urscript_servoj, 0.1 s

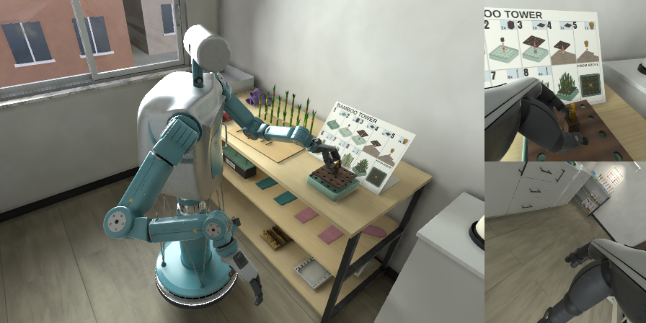R joints -30 41 35 129 29 -74 41, 324 -502 58, -1 -1 -100, 82 -58 0, 96, tips 15 -12 123, 21 106 124, 4 106 125. L joints 43 13 -39 90 -7 -72 103, 649 109 103, 50 -44 -74, -66 -75 -1, 21, tips 15 -22 124, 15 -71 125, 6 -44 72. Torso joints 296. Base. Camera 372 -1024 879, -10 81 -57, 99 14 2
servoj([-0.5283, 0.7238, 0.6145, 2.2512, 0.5068, -1.2947, 0.7097]) # right
rq_move(0) # right
set_thumb([0.015, -0.012, 0.123]) # right
set_index([0.021, 0.106, 0.124]) # right
set_middle([0.004, 0.106, 0.125]) # right
servoj([0.7522, 0.2184, -0.6772, 1.5764, -0.1189, -1.2620, 1.7942]) # left
rq_move(200) # left
set_thumb([0.015, -0.022, 0.124]) # left
set_index([0.015, -0.071, 0.125]) # left
set_middle([0.006, -0.044, 0.072]) # left
set_torso([0.296])
set_base([0.000, 0.000, 0.0000])

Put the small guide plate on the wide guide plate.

servoj([0.7396, 0.2478, -0.6582, 1.6589, -0.0966, -1.3149, 1.7723]) # left
rq_move(201) # left
set_index([0.015, -0.072, 0.126]) # left
set_middle([0.006, -0.044, 0.074]) # left
